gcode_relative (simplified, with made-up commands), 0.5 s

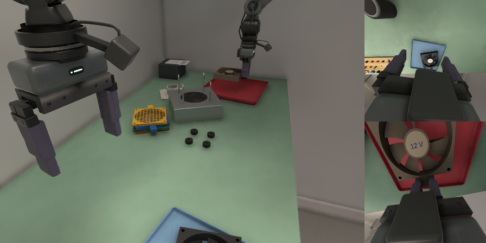R 314 -524 96, 0 0 -100, 11 -99 0, 22. L 251 390 269, 0 0 -100, 0 -100 0, 94. Base. Camera -11 539 453, 47 -73 -50, -84 -54 -2

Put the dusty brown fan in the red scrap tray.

T1 G91 G1 X-1.1 Y-10.8 Z-20.7 A0.0 B-0.2 C-3.1 S0.3
